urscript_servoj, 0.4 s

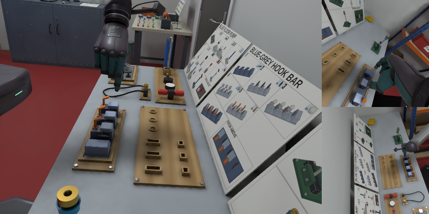R joints -39 18 -5 107 -34 73 126, 427 118 184, 0 0 -100, 23 -97 0, 26, tips 15 18 124, 15 75 126, 6 44 74, -10 40 66, -22 39 60. Torso joints 629. Camera 626 -427 424, -14 87 -47, 97 21 10
servoj([-0.6832, 0.3096, -0.0946, 1.8656, -0.6021, 1.2776, 2.1974])
rq_move(185)
set_thumb([0.015, 0.018, 0.124])
set_index([0.015, 0.075, 0.126])
set_middle([0.006, 0.044, 0.074])
set_ring([-0.010, 0.040, 0.066])
set_little([-0.022, 0.039, 0.060])
set_torso([0.629])

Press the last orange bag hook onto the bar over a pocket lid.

halt
